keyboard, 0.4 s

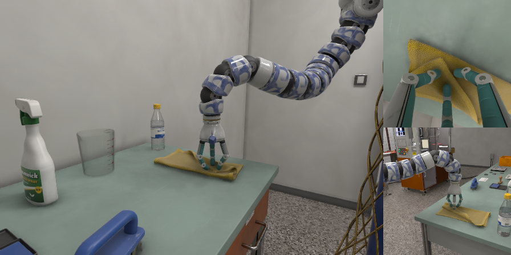R 74 276 731, 4 100 3, -82 2 57, 31, tips 0 -22 146, 21 12 147, -21 12 146. Camera 1156, 0 19 98, 100 0 0

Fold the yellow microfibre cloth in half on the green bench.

> d5 w2 x13 thumb 0 5 0 index -4 -2 0 middle 4 -2 0
